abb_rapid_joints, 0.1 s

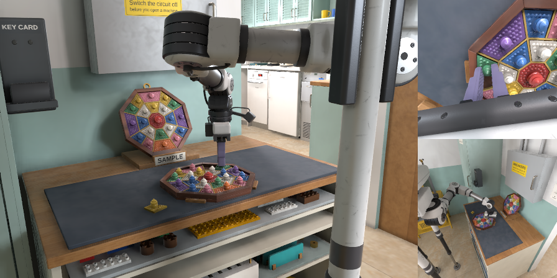R joints -80 97 106 115 90 72 72, 639 185 47, 0 0 -100, -96 28 0, 15. Torso joints 646. Base. Camera -309 513 365, 93 -29 -24, -30 -95 -3
MoveAbsJ [-79.9,97.1,106.5,114.9,90.4,72.2,72.1], vmax, fine, tool0;
g_MoveTo 15.4;
Set_torso [645.9];
Set_base [0.0,0.0,0.0];

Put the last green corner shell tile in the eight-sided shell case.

MoveAbsJ [-79.8,96.8,106.9,114.8,90.9,72.0,72.0], vmax, fine, tool0;
g_MoveTo 0.4;
